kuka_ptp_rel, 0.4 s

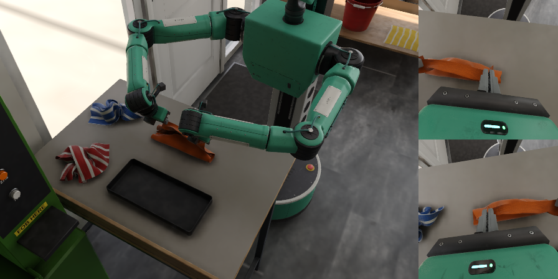R joints 94 40 -96 86 -64 106 -140, 565 -244 909, -50 3 -87, -11 99 9, 2. L joints 85 8 -83 74 -66 98 -107, 545 -71 910, -48 -15 -86, -11 99 -11, 2. Torso joints 533. Base. Camera 1279 500 1941, -54 -39 -75, -59 80 0

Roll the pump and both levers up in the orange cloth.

R: PTP_REL {A1 -0.04, A2 -3.13, A3 -1.75, A4 -5.93, A5 1.65, A6 1.90, A7 -2.71}
R: GRIP(4.3)
L: PTP_REL {A1 -0.39, A2 -1.61, A3 -0.32, A4 -6.01, A5 1.95, A6 2.33, A7 -3.74}
L: GRIP(2.5)
SET_torso({t1 1.9})
